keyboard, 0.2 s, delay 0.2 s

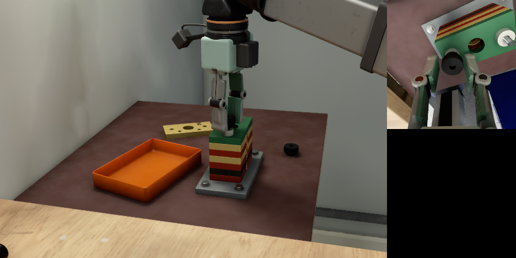R 48 278 758, 0 100 0, 61 0 80, 34. Base. Camera 399, -1 36 93, 100 3 0

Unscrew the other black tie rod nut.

> x14
